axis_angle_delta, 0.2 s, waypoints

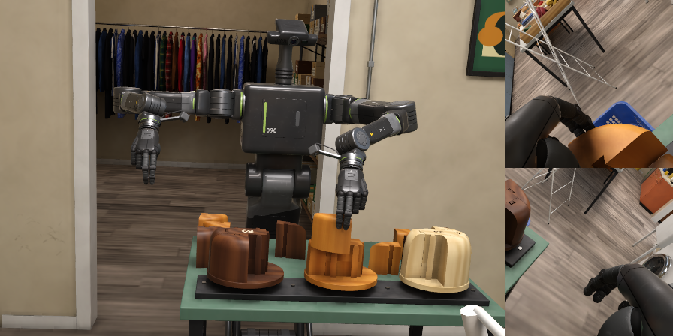R 419 -419 263, 0 0 -100, 100 0 0, 70, tips 15 4 125, 24 89 126, 7 89 125, -9 40 66, -22 39 60. L 654 100 216, 5 -3 -100, -99 15 -5, 46, tips 15 -16 124, 23 -76 125, 6 -78 125, -10 -43 56, -22 -42 51. Base. Camera 2022 -219 623, -98 6 -20, 5 100 5

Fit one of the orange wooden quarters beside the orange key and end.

right position: 0.0 0.1 0.0; rotation: -0.55 -0.64 -0.54 0.4; gripper: 7.0; thumb: 0.0 0.0 0.0; index: 0.0 0.0 0.0; middle: 0.0 0.1 0.1; ring: 0.0 -0.1 -0.1; little: 0.0 0.0 0.0
left position: 0.0 0.0 -0.3; rotation: 0.92 -0.37 0.13 0.3; gripper: 3.2; thumb: 0.4 -4.4 -1.5; index: -0.2 2.4 -0.6; middle: -0.1 2.3 -0.7; ring: 0.0 0.1 0.0; little: 0.1 0.1 0.0
base: 0.0 0.0 -0.1
